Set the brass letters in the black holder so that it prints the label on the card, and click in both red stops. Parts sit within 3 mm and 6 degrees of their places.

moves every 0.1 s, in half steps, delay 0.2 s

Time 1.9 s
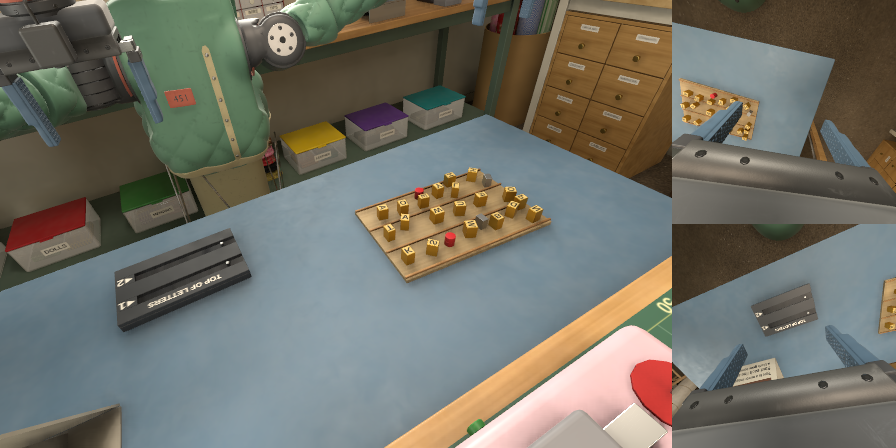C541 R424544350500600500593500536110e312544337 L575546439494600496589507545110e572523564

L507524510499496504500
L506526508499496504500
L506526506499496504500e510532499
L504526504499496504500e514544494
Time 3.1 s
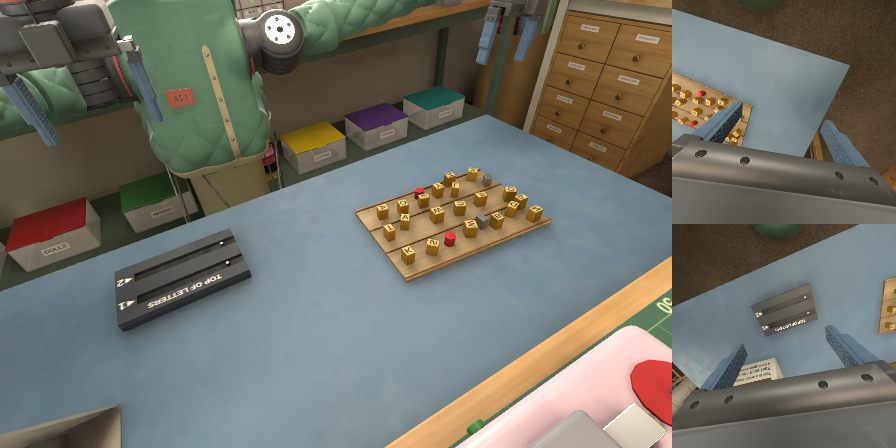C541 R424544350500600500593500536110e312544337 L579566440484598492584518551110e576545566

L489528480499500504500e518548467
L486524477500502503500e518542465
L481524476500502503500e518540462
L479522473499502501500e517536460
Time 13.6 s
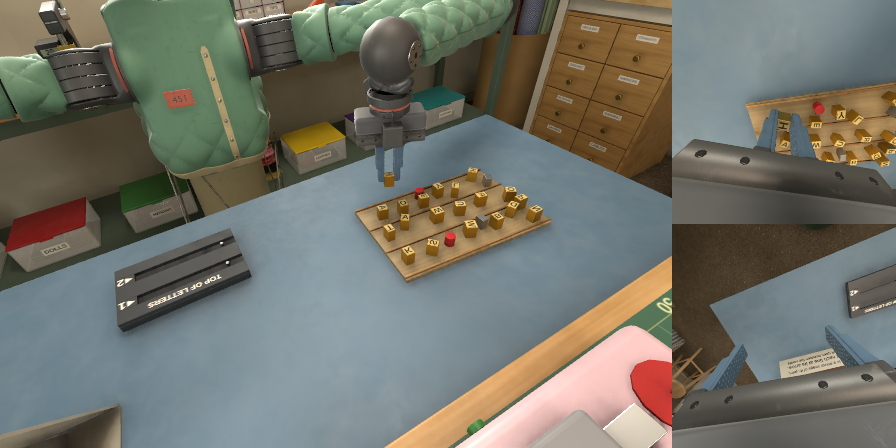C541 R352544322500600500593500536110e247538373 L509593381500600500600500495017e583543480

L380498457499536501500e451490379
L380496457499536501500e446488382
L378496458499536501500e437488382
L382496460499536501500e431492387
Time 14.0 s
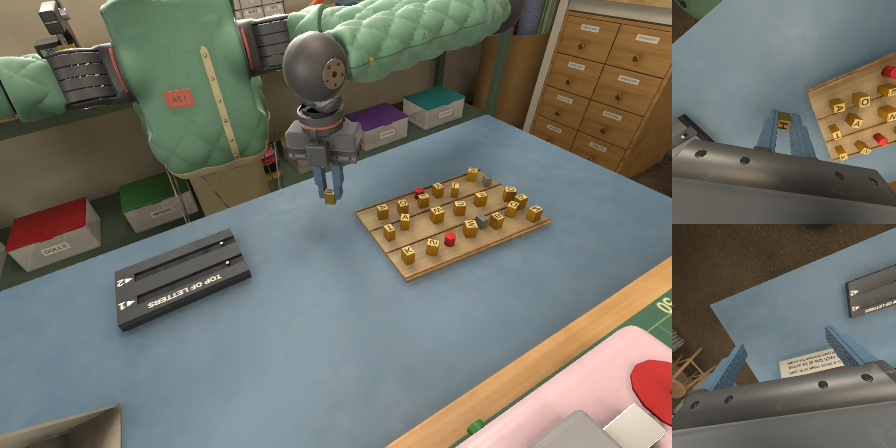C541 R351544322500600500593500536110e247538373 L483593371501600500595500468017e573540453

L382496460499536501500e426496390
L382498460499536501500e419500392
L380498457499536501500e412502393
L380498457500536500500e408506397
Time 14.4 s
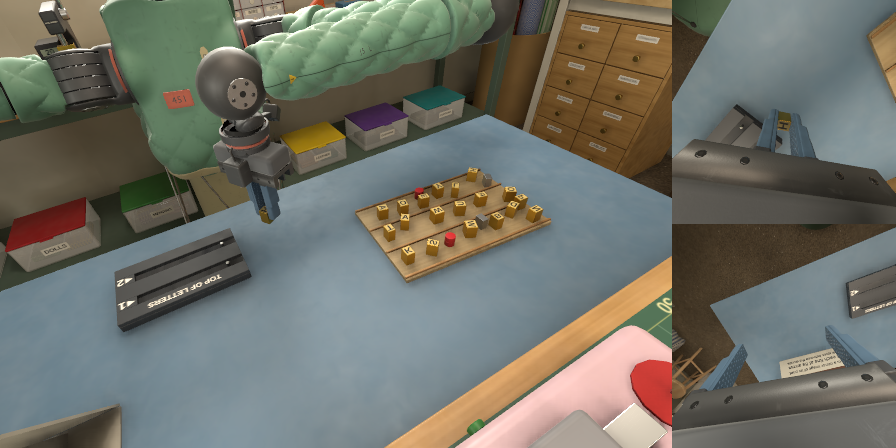C541 R351544322500600500593500536110e247538373 L456593361500600500582500443017e558537429

L381498458500536500500e406510404
L385500460499536501500e403512413
L397504465499532501500e412514427
L411506471499526501500e419512440
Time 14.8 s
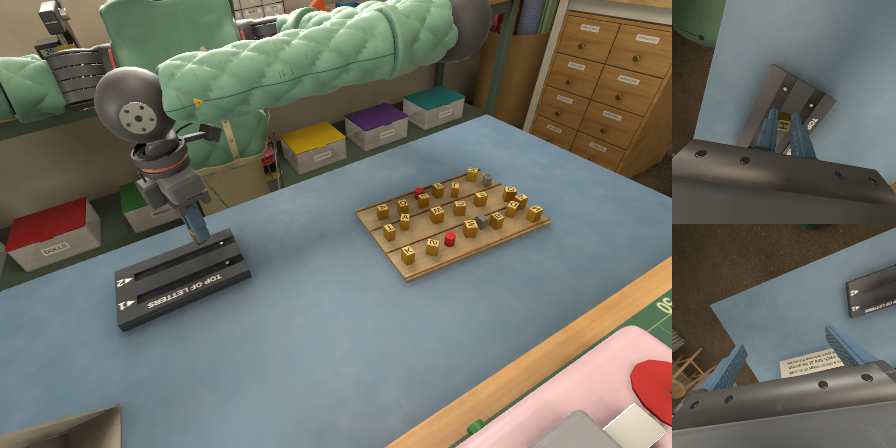C541 R351544322500600500593500536110e247538373 L429594351501600501563500423017e537537409

L436506479499518501500
L462504487499512501500
L483502494
hold
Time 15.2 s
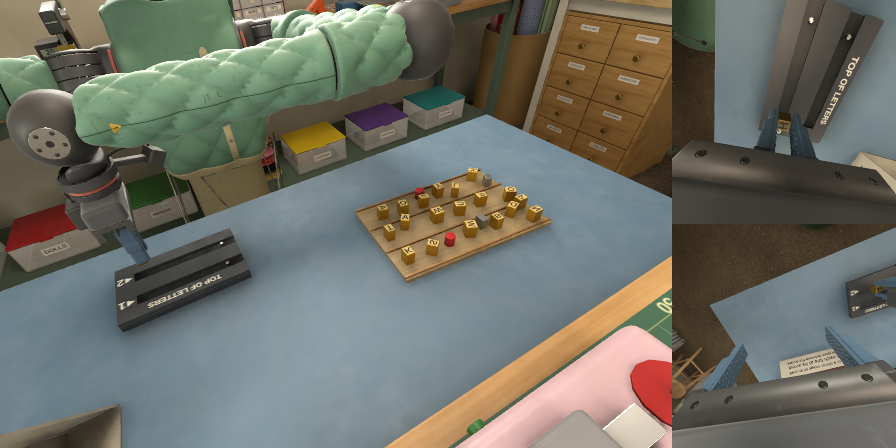C541 R351544322500600500593500536110e248538373 L411596344500600501549500413017e524539399

hold
hold
hold
hold
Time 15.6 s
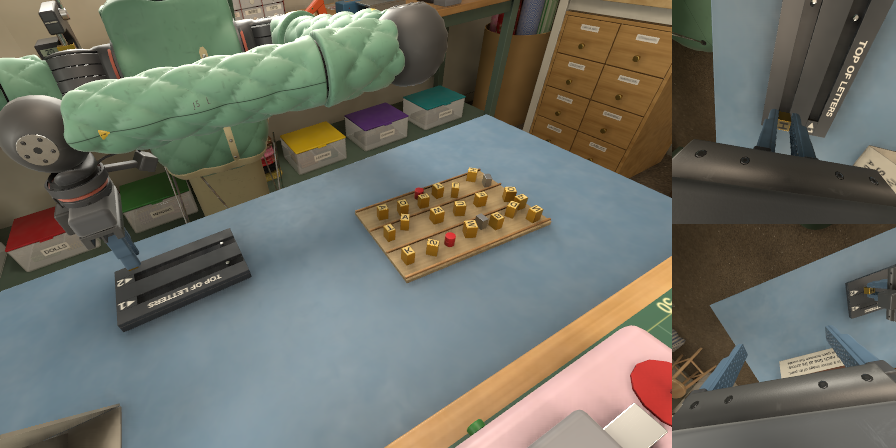C541 R351544322500600500593500536110e247538373 L410596344500600500547500412017e524539399

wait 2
L503498503
hold
L500496503500502500500
L500496503
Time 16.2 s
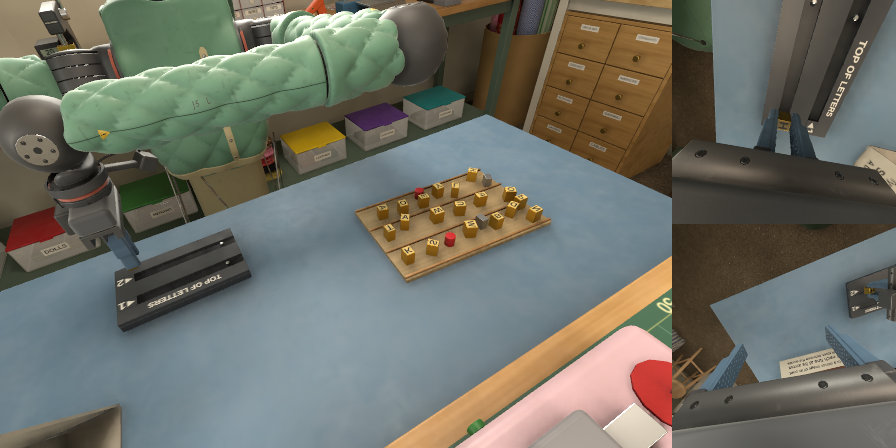C541 R351544322500600500593500536110e247538373 L410596344500600500547500412017e524539399

hold
L503502500
L503506500
L503510503
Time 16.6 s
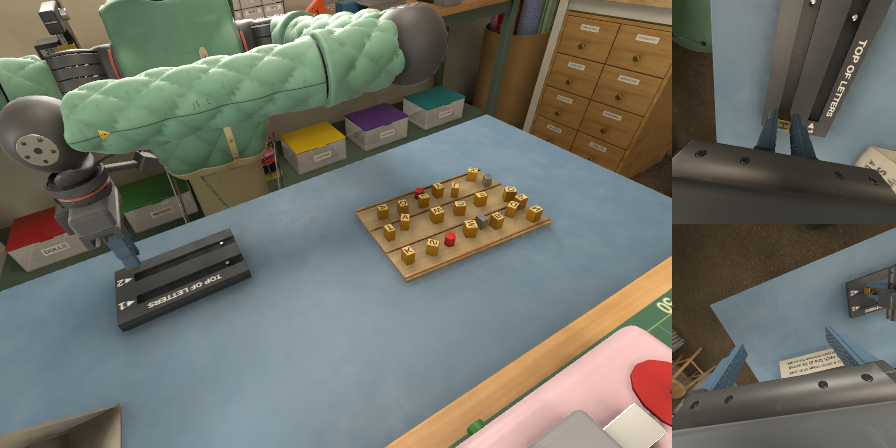C541 R351544322500600500593500536110e247538373 L410596344500600500547500412017e524539399

L503512503
L501510501
L500506503
hold
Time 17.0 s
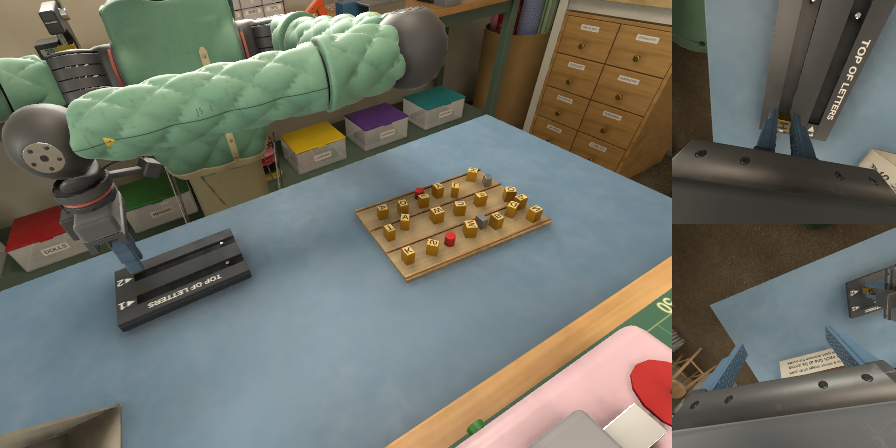C541 R351544322500600500593500536110e247538373 L411599343500600500547500412017e524541399

hold
L501496501
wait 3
L501500501
L501502501
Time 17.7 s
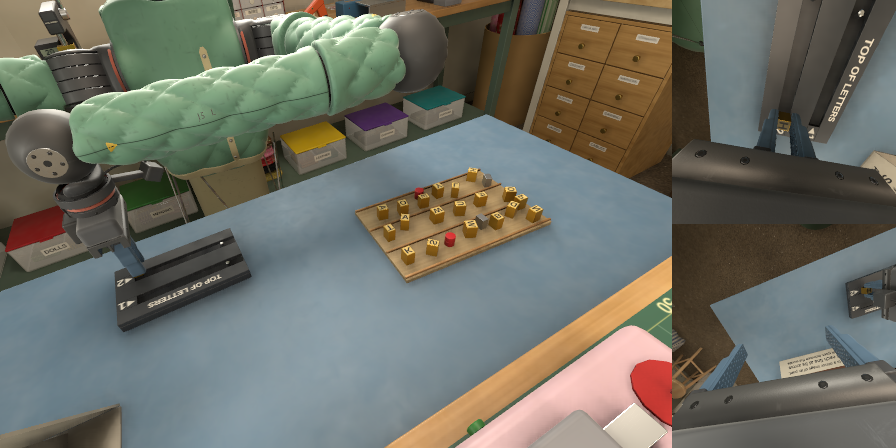C541 R351544322500600500593500536110e247538373 L411600343500600500547500412017e524542399

L501506501
L500508503
L500508503
L501508501
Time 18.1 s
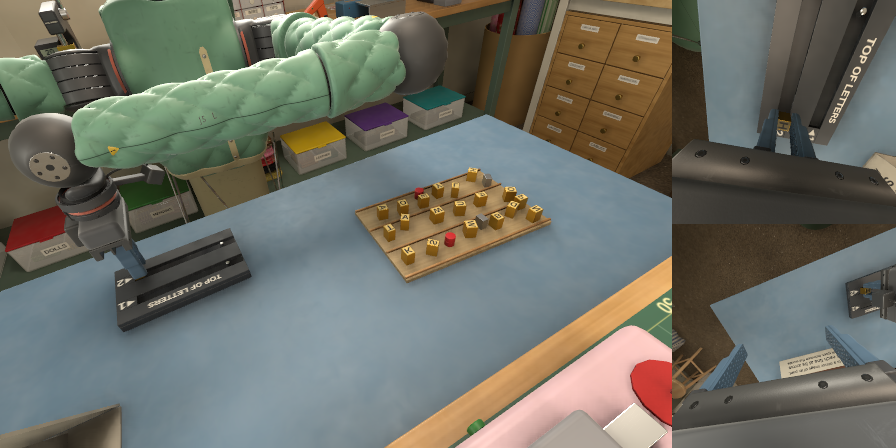C541 R351544322500600500593500536110e247538373 L411602343500600500547500412017e524543398

L501504501
L499500501
hold
hold
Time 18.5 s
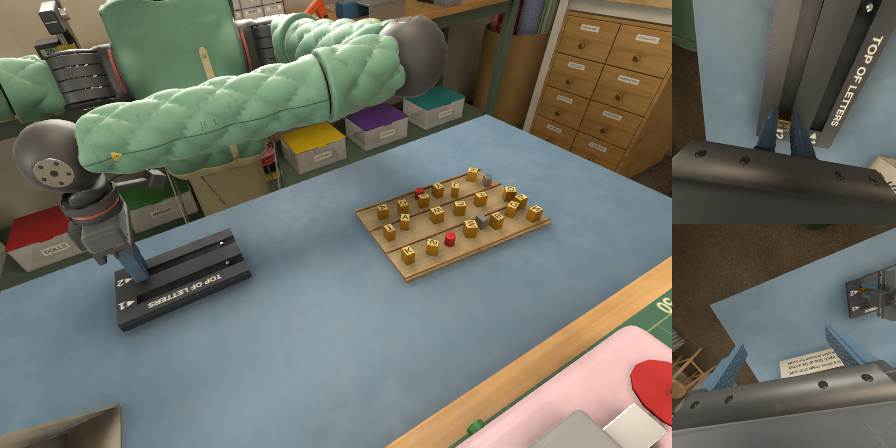C541 R351544322500600500593500536110e247538373 L411603343500600500547500412017e524544398

hold
L501500501500502500514
L501500501500502500509
hold
hold
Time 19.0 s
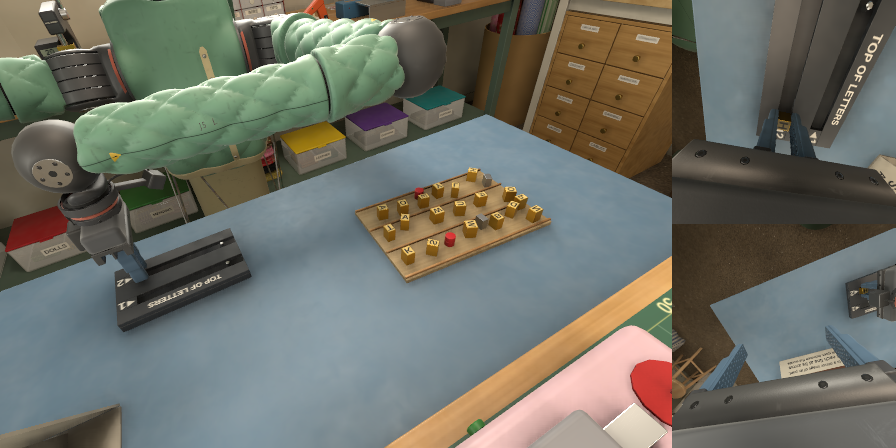C541 R351544322500600500593500536110e247538373 L411603343500600500546500411025e524544398

L501492504
L501482504
L501472504500498500500e496490499
L503466503e499484501
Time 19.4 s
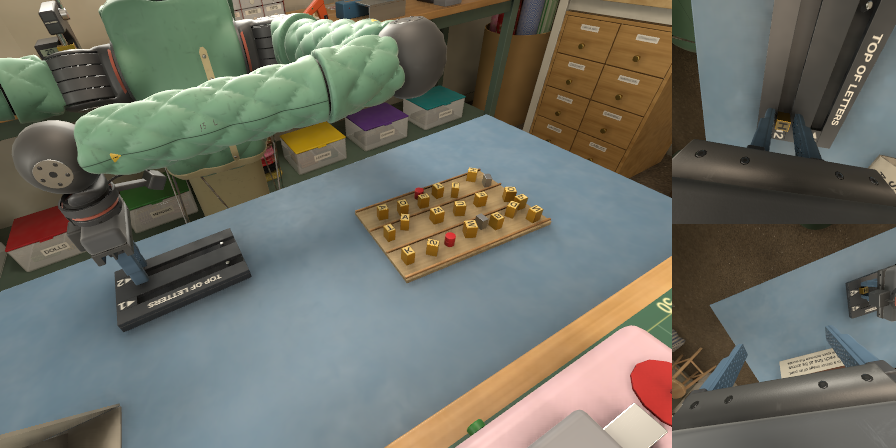C541 R351544322500600500593500536110e247538373 L411602343500600500546500411026e524543398

L520466506500488500500
L544472510500472500500
L572478515499454501500
L596490522500440500500e567494549
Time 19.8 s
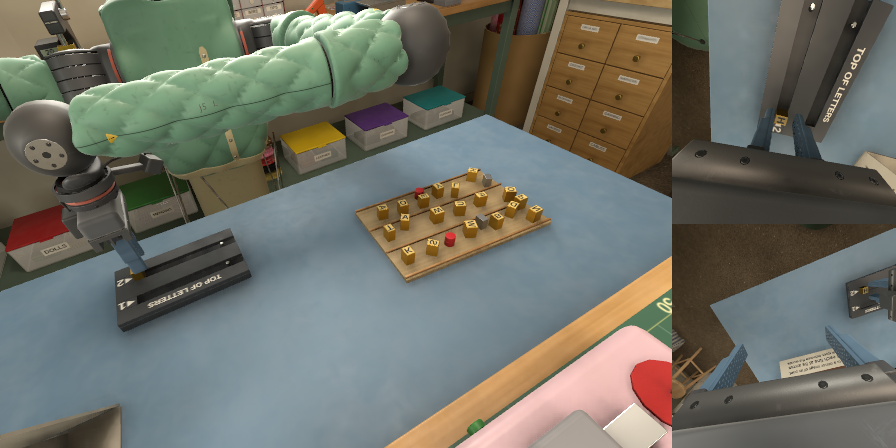C541 R351544322500600500593500536110e247538373 L414597344500600501552500415026e525540400

L610496525500430500500e575494560
L613496525500428500500e578502566
L616498525500426500500e574500570
L613498525500426500500
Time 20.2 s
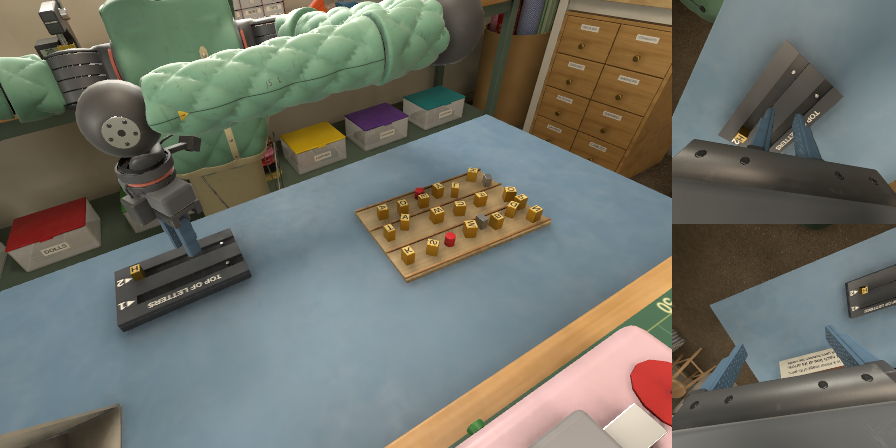C541 R352544322500600500593500536110e247537373 L439595349500600500589500455026e546537416

L615498523501426499500
L618496523501426499500
L616496525500426500500e558504577
L613498525500426500500e553502577
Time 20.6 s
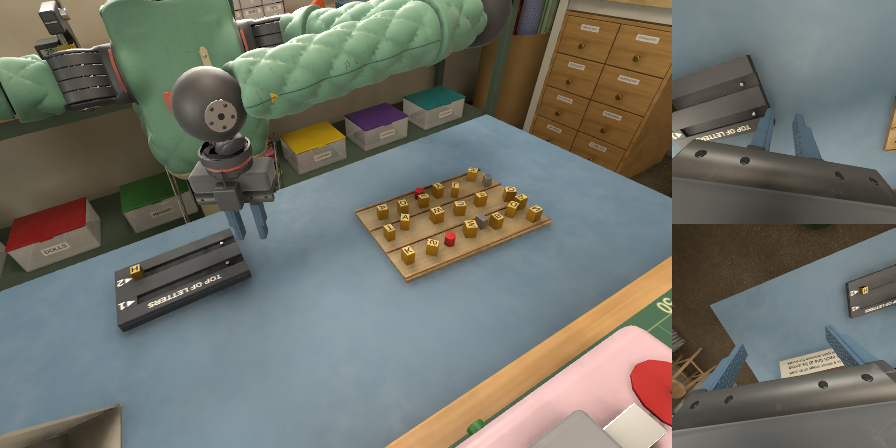C541 R351544322500600500593500536110e247538373 L461595353500600500600500504026e558536430

L613498525500428500500e547504578
L618498526500426500500e544506580
L616498525501426499500
L613500525501428499500
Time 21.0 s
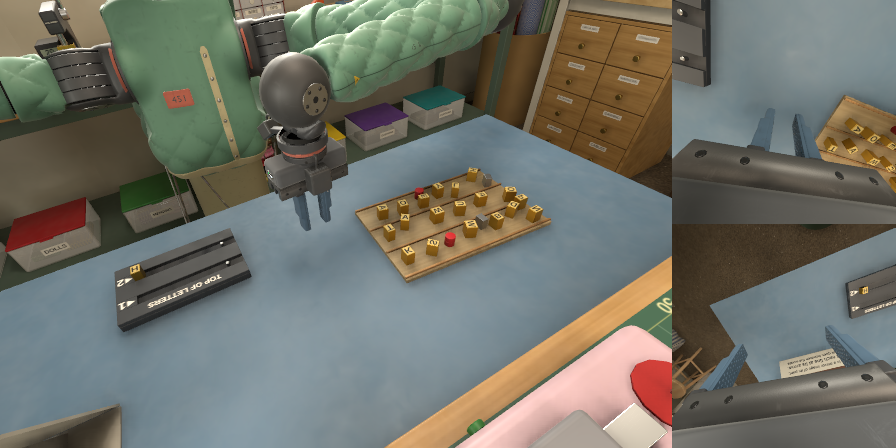C541 R351544322500600500593500536110e247538373 L490595360500600500577501563026e573537455

L608504522500430500500
L598506521500438500500e523514556
L574508517500454500500e514508540
L552508512499466499500
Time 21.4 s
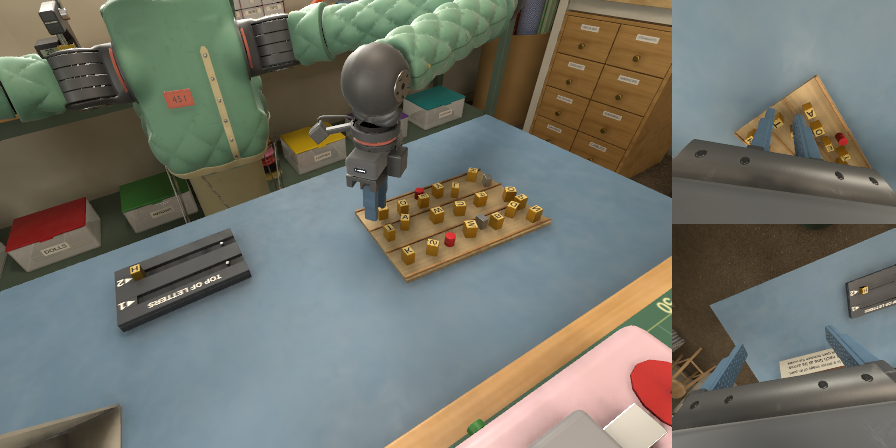C541 R352544322500600500593500536110e247538373 L513596364499600500535500594026e580540471

L530506507500480497500
L513504504
L503500503500498500500
hold
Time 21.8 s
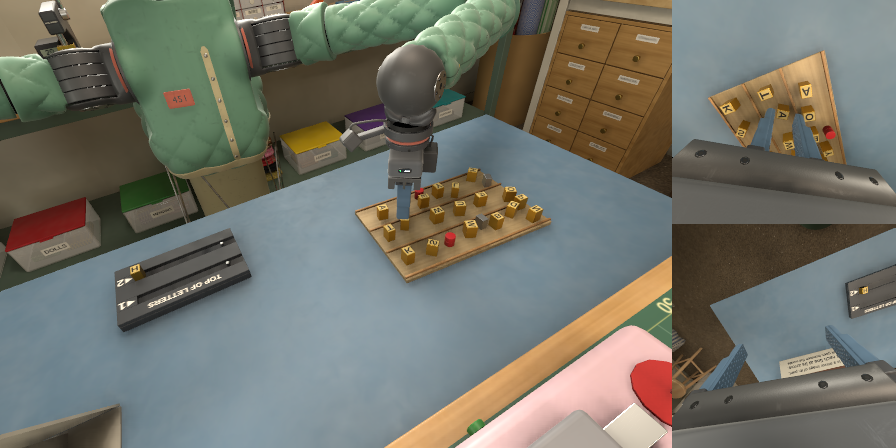C541 R352544322500600500593500536110e247538373 L521598366500600500519500598026e582541476

hold
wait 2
L499498501
hold
L499498501
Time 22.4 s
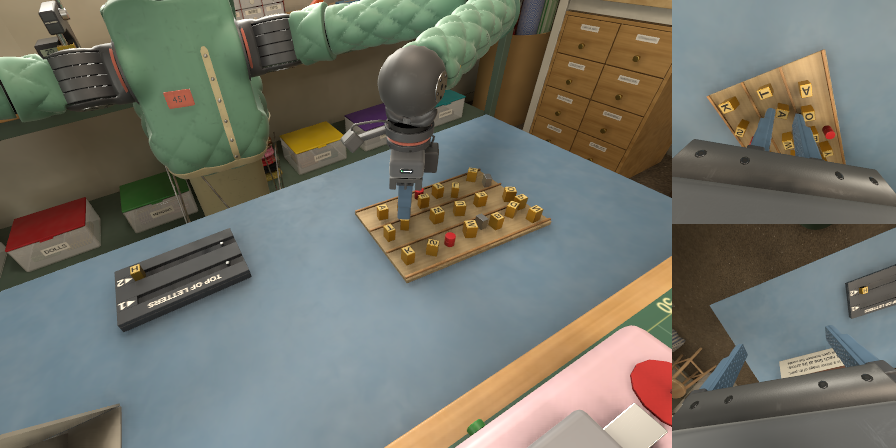C541 R352544322500600500593500536110e247538373 L521598366500600500518500598026e582541477

hold
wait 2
L501502501500502500500
L501506501
L501514501
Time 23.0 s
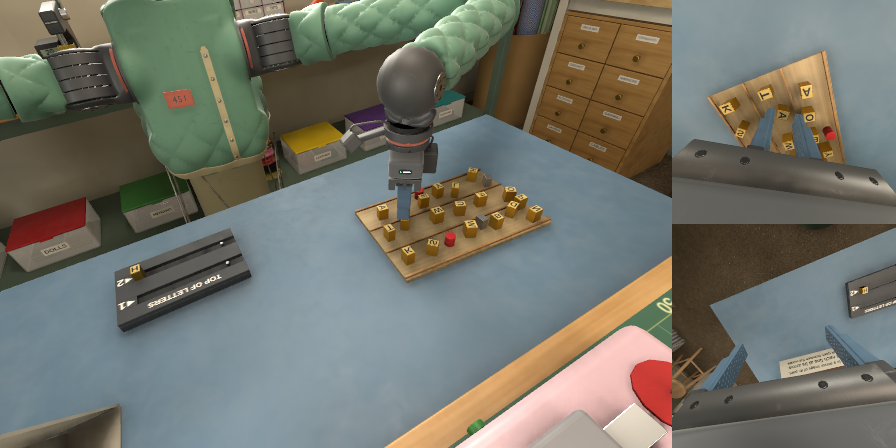C541 R351544322500600500593500536110e247538373 L520598366500600500519500598026e582541476

L500520503
L500520503
L501516501
L501510501
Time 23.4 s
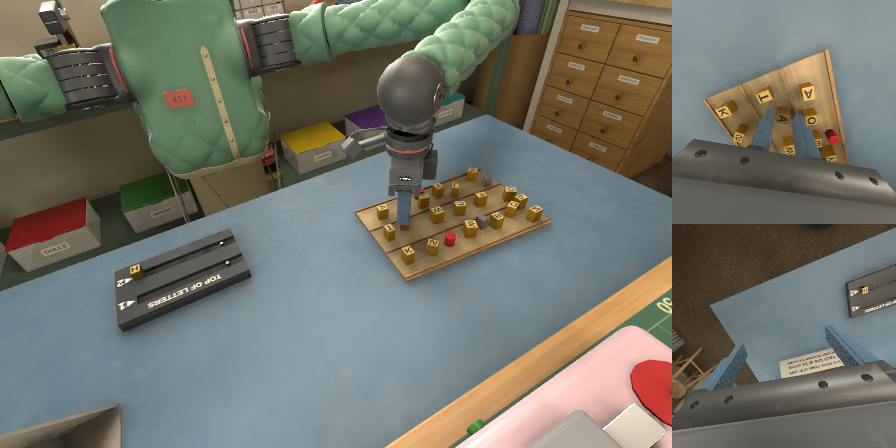C541 R351544322500600500593500536110e247538373 L520602366500600500519500598026e582543476

L500504503500500500484
L500500503
hold
hold
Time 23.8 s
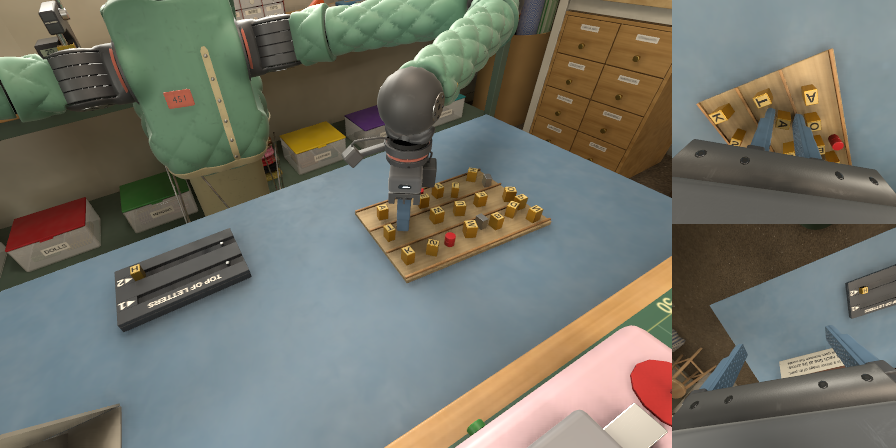C541 R352544322500600500593500536110e247538373 L520605366500600500519500598026e582544476

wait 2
L500496503500500500493
L500486503
L501474501
L501460501e496484493
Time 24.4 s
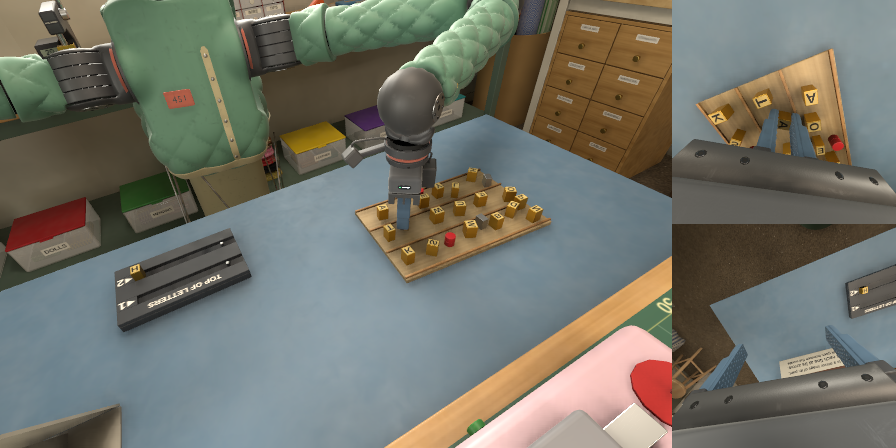C541 R352544322500600500593500536110e247538373 L520605366500600501519499598017e582543476

L496452501499504501500e494480492
L480456500500512500500
L462468496500524500500
L433482488500544500500
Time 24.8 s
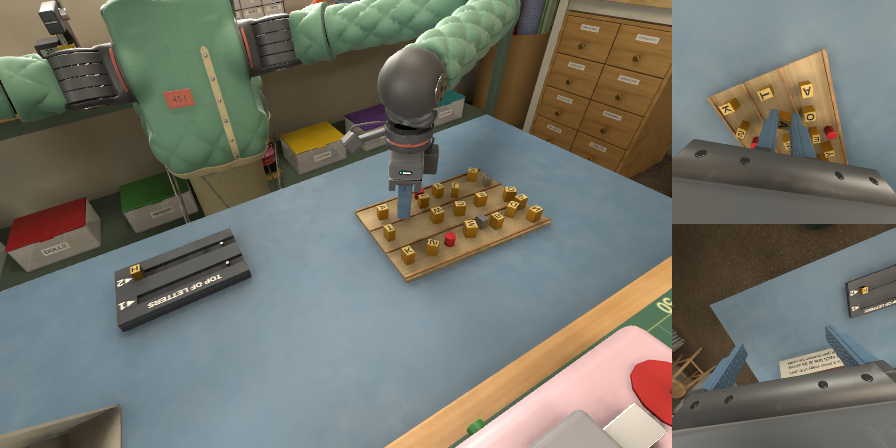C541 R352544322500600500593500536110e247538373 L520596366500600500522500598017e582539475

L407494484500562500500e471494424
L391498482500572500500e466492415
L385496482499576501500e460496410
L383496482499578501500e454496407
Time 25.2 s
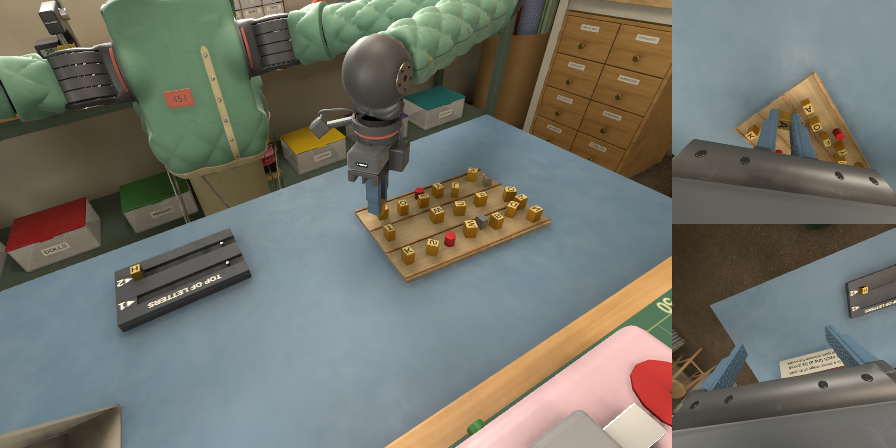C541 R352544322500600500593500536110e247538373 L503593362500600501556499583017e577537462

L387498481500576500500e450500406
L385498479500576500500e446504404
L387498481499576501500e442504408
L385498482499576501500e436506408
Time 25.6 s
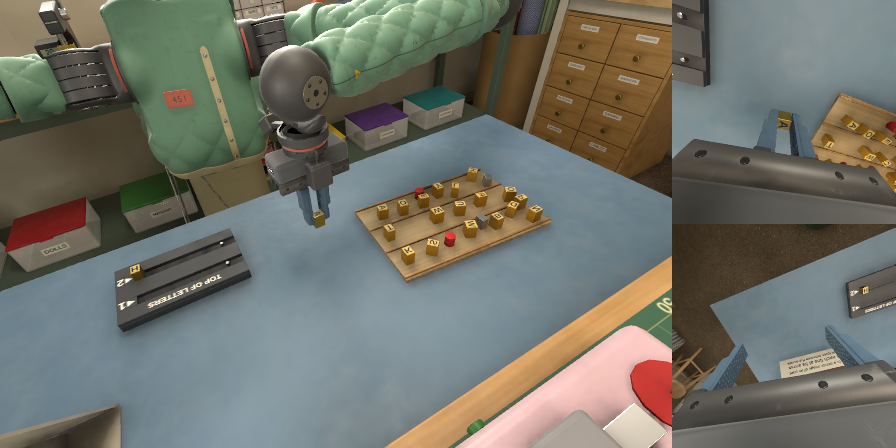C541 R351544322500600500593500536110e247538373 L477593357501600500593499537017e566536442

L385498482500576500500e429506407
L385496482501576501500e427508411
L387496481500576503500e426514416
L388498482499576501500e419516417
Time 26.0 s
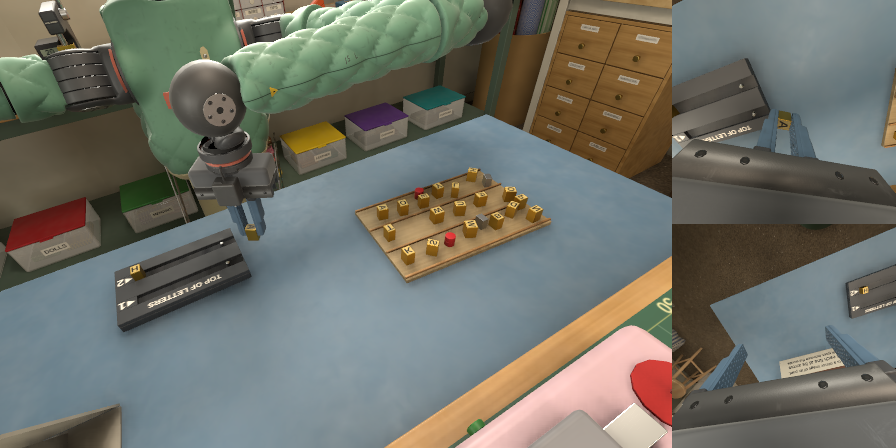C541 R351544322500600500593500536110e247538373 L451594352501600501598499478017e552535423

L391502482499572501500e415516421
L401504484499566501500e423520433
L412506486499558501500e429522441
L438508492499542501500e446518458
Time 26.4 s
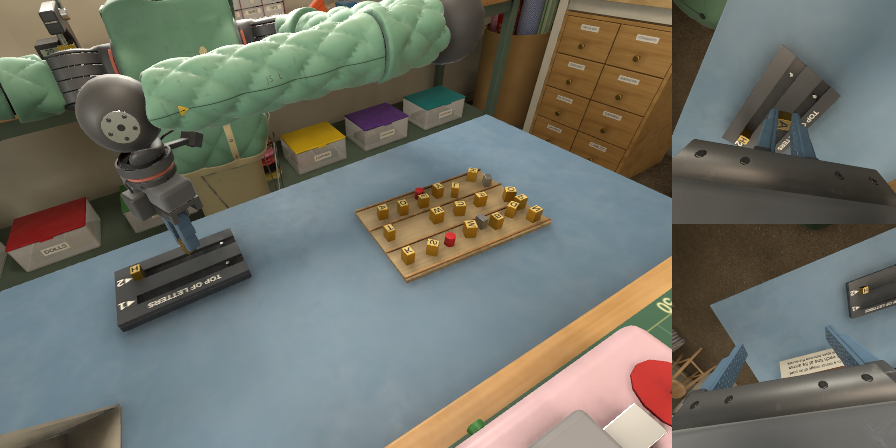C541 R351544322500600500593500536110e247538373 L426594347500600501571500429017e535537407

L465506496500526500500
L486502500500512500500
L496500501499504501500
hold
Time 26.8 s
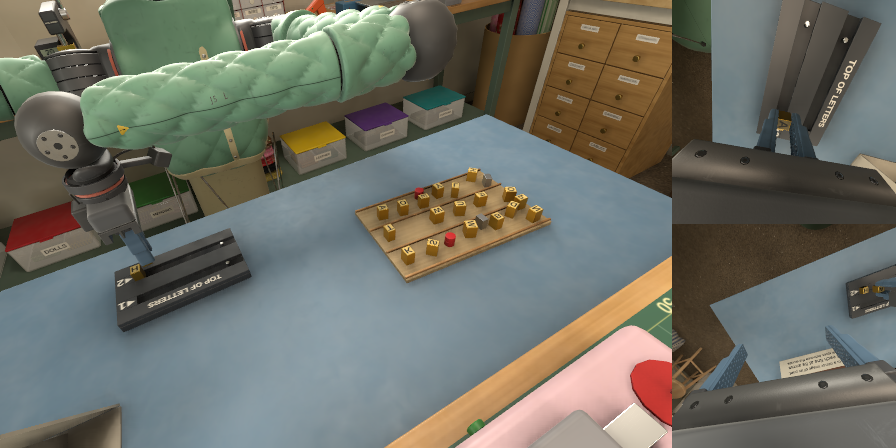C541 R351544322500600500593500536110e248538373 L414596345500600501547501412017e527539401

hold
L500496503
hold
hold
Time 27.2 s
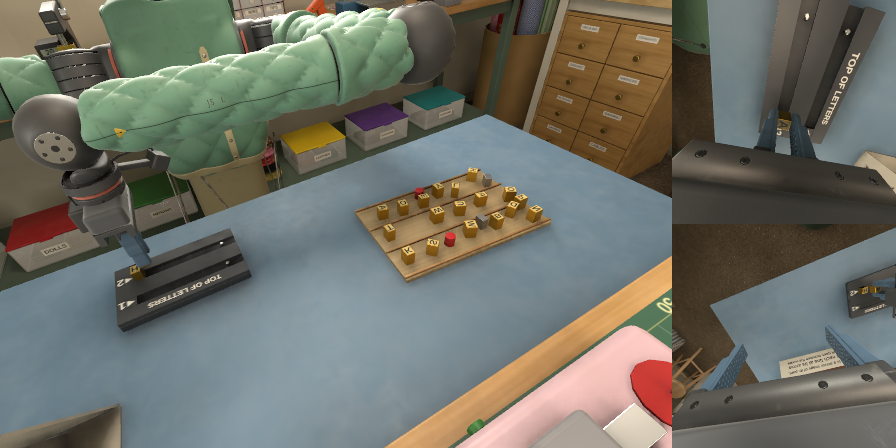C541 R351544322500600500593500536110e247538373 L414597345500600500547500412017e527540401

hold
hold
L503496503
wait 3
L500502503
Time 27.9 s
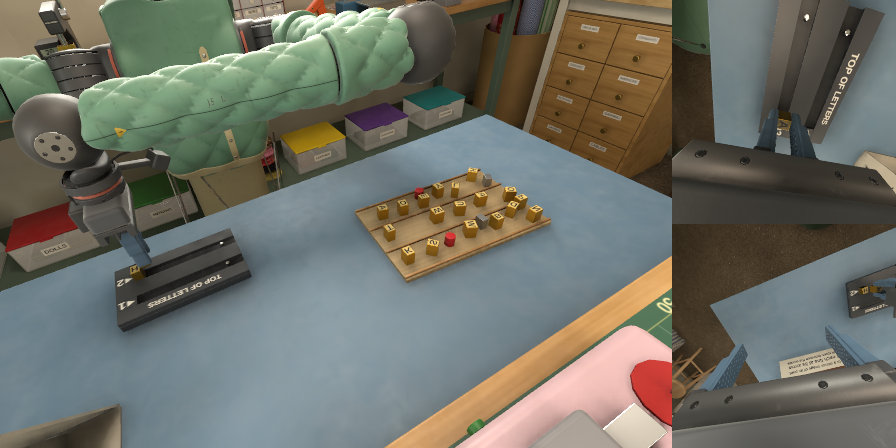C541 R351544322500600500593500536110e247538373 L414596345500600500547500412017e527539401

L500508503
L500514503
L500518503
L500518503
L500514503
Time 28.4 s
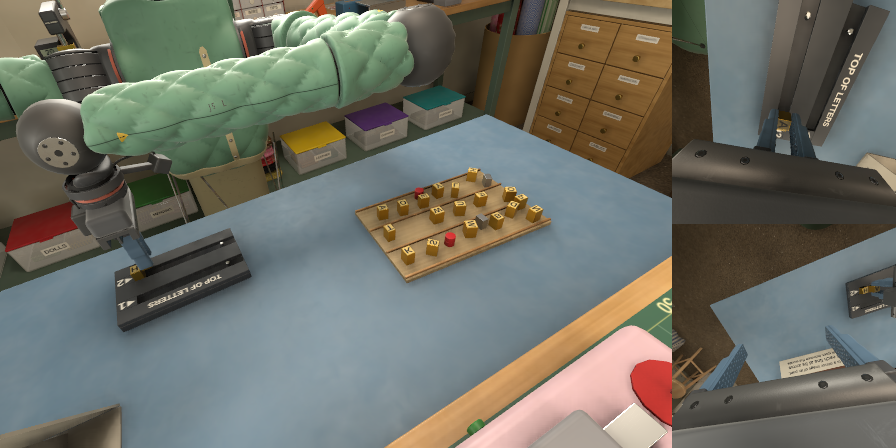C541 R351544322500600500593500536110e247538373 L414599345500600500547500412017e527542401

L500510503
L500506500
L500502500
L500500503
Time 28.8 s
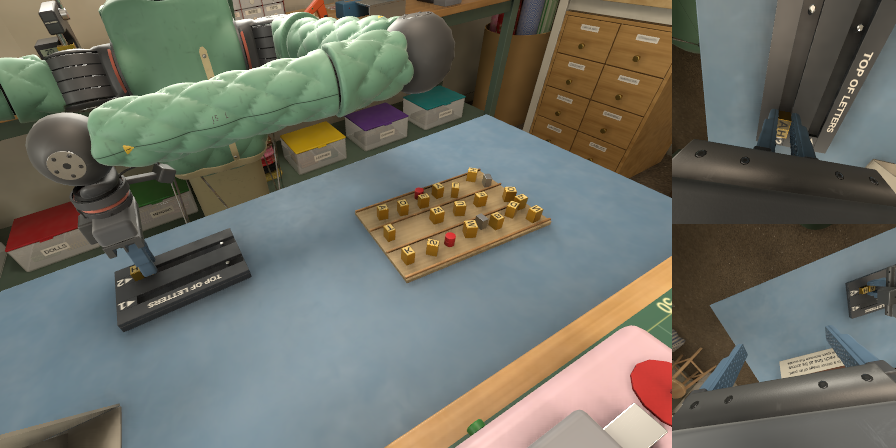C541 R351544322500600500593500536110e247538373 L414603345500600500547500412017e527543400

L500498503
hold
hold
L500498503500500500515
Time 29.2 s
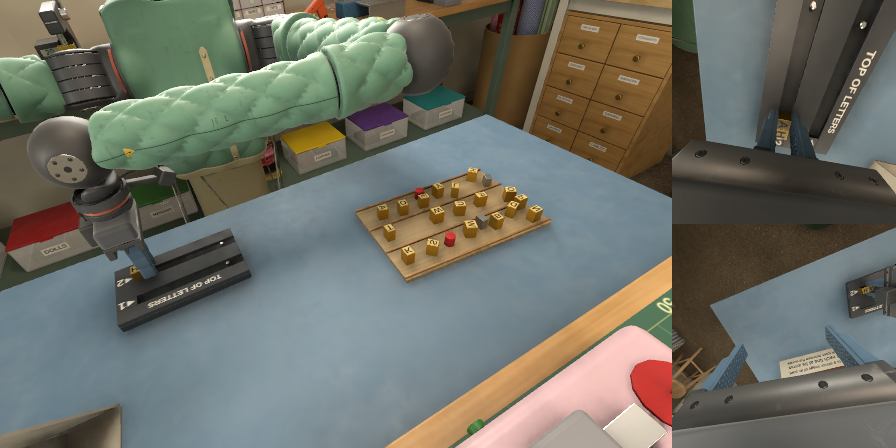C541 R351544322500600500593500536110e247538373 L414603345500600500547500412017e527544400

L500498503500500500509
hold
hold
hold
hold
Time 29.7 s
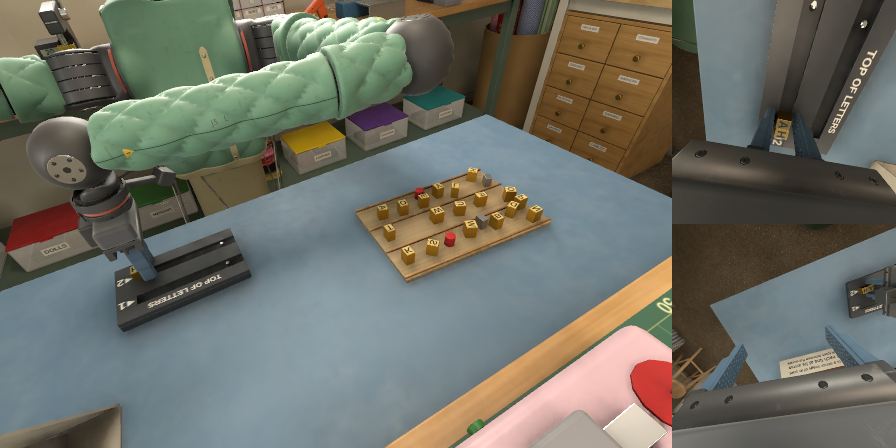C541 R351544322500600500593500536110e247538373 L413603345500600500547500412026e527544400

L501492501
L501484501
L503474503
L506466503
L523466506500494500500e509484508
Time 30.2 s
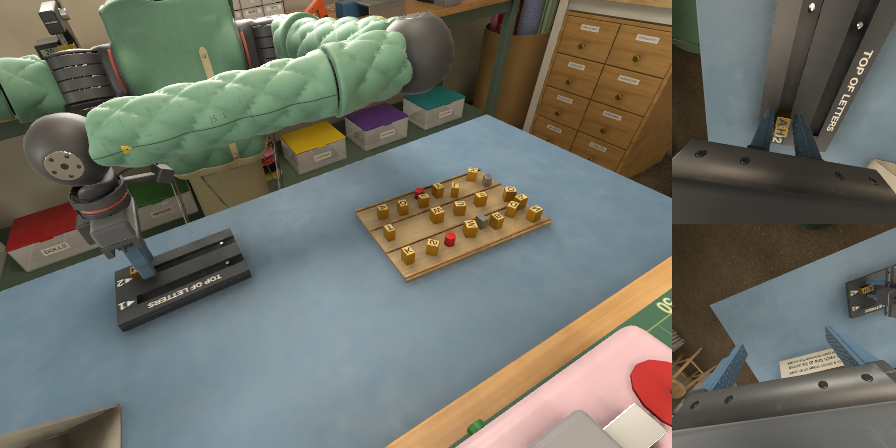C541 R351544322500600500593500536110e247538373 L414601345500600500547500412026e527542400

L548472508500486500500
L578480512500480500500
L606490515500472500500
L622496516500468500500e581508566
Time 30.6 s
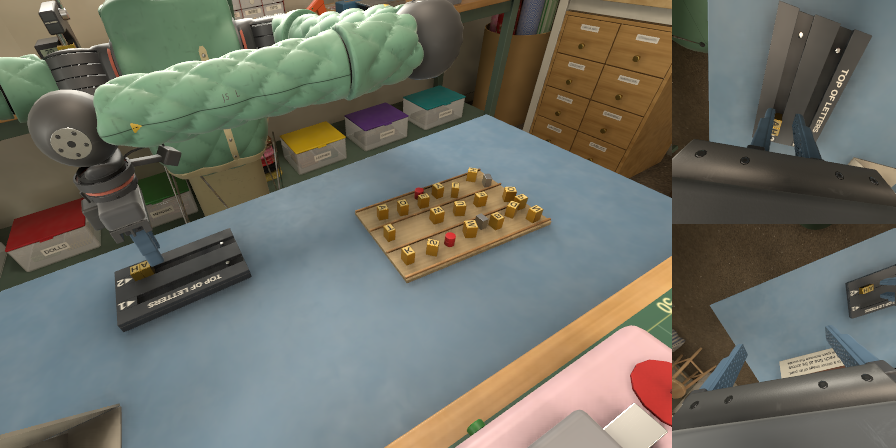C541 R351544322500600500593500536110e247537373 L424595346500600500555500417026e535539407

L626498518500466500500e580502573
L627496519500464500500
L627496519501464499500
L629498518501464499500e567514577
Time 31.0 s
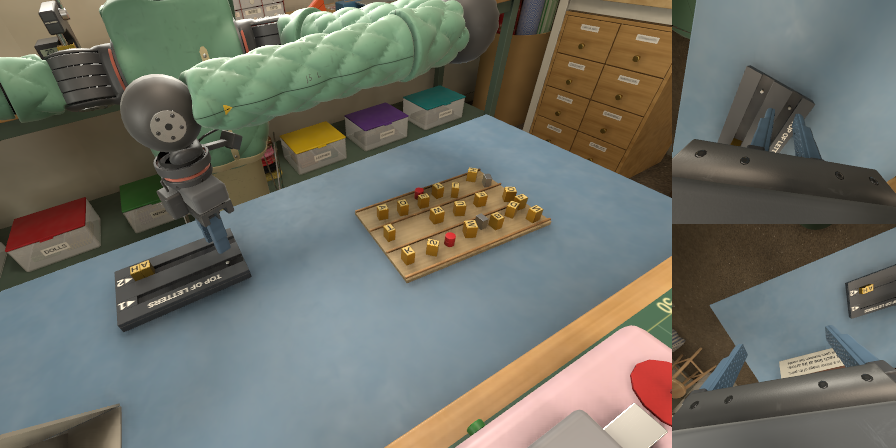C541 R351544322500600500593500536110e247538373 L451595350499600500575500433026e554539424

L627498516500466500500e560508579
L627498516499466499500e556508580
L629496518499464499500e550516578
L629496518500464500500e544516575
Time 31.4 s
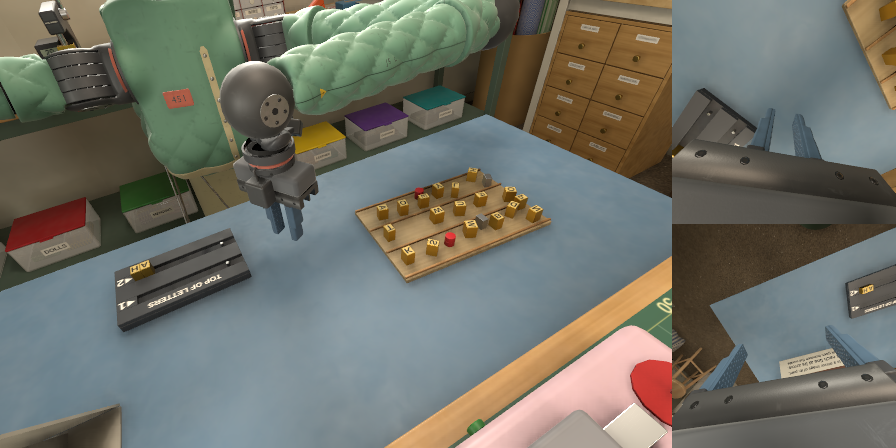C541 R351544322500600500593500536110e247538373 L475595353499600500588501453026e565541439

L626498518500466500500e537514571
L626498518501466499500e533512569
L626498518501466499500e529514565
L623496518500466500500e524512561
